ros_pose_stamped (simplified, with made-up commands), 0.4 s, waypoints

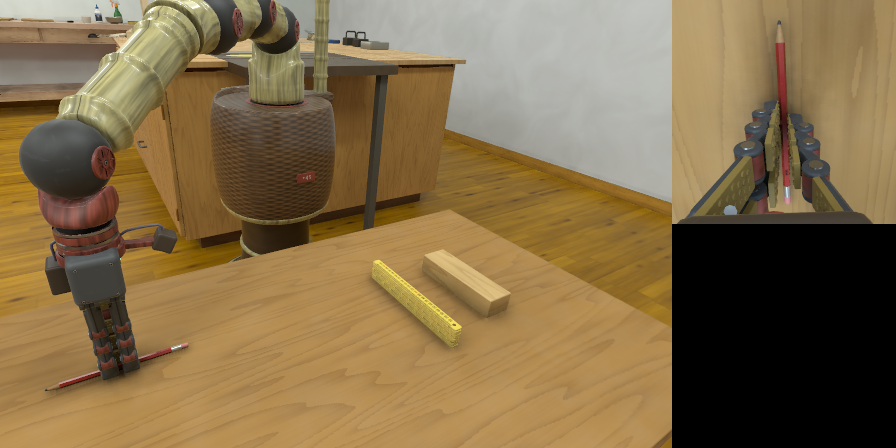R 656 -573 19, 0 -1 -100, -100 8 0, 6. Camera 1150 -585 441, -72 53 -45, 57 82 4
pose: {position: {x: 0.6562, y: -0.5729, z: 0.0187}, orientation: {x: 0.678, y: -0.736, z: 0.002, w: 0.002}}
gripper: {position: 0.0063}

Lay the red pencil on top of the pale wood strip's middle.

pose: {position: {x: 0.6558, y: -0.5730, z: 0.0289}, orientation: {x: 0.677, y: -0.736, z: 0.002, w: 0.002}}
gripper: {position: 0.0041}
